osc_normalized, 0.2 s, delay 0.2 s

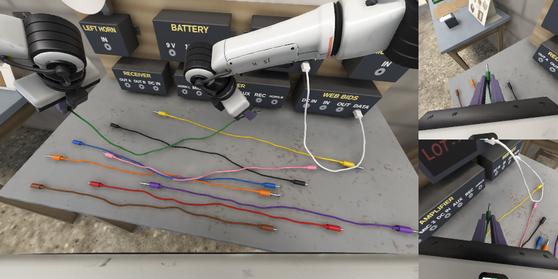R 524 -124 100, 30 -53 -79, -91 -40 -8, 13. L 481 373 170, 31 60 -74, 84 -53 -7, 13. Base. Head 0 54. Camera 143 0 480, 59 0 -80, 0 -100 0

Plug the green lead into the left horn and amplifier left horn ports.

[0.000, 0.176, 0.096, 0.047, -0.051, 0.174, 1.00, 0.107, -0.011, 0.043, 0.064, 0.043, -0.214, 1.00, 0.000, 0.000, 0.000, 0.000, 0.000]
